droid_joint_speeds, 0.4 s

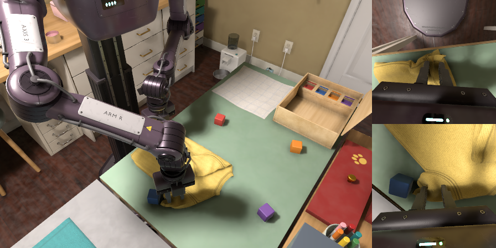R joints 64 22 -99 68 -63 -16 156, 493 -121 18, 2 -1 -100, 38 93 0, 30. L joints -12 14 -48 107 -9 -89 56, 250 0 28, 0 0 -100, 4 100 0, 20. Torso joints 855. Base. Camera 832 -352 759, -54 44 -72, 64 77 -1

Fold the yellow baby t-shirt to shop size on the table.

[-0.02, -0.05, 0.00, -0.08, 0.01, 0.01, -0.03, 0.81, -0.02, 0.02, 0.03, -0.05, 0.00, 0.08, -0.02, 0.82, 0.000, 0.000, 0.000, 0.000]
